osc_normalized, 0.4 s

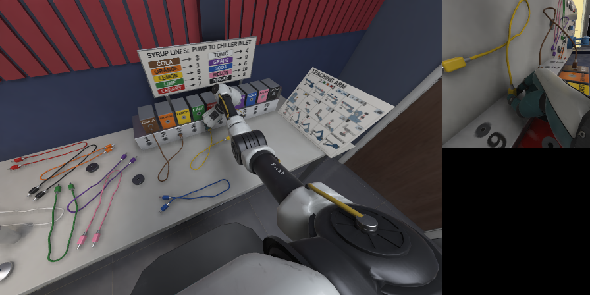R 673 -247 46, 58 3 -81, -37 90 -23, 0, tips 26 48 119, 15 67 126, 7 46 62, -10 44 56, -22 42 51. Base. Head -25 48. Camera 74 -36 600, 58 -28 -76, -42 -91 1

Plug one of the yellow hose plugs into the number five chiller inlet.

[0.001, -0.032, 0.001, 0.000, 0.000, 0.000, 1.00, 0.000, 0.000, 0.000, 0.000, 0.000, 0.000, 0.000, 0.000, 0.000, 0.000, 0.000, 0.000, 0.000, 0.000, 0.000, 0.000, 0.000, 0.000, 0.000, 0.000]
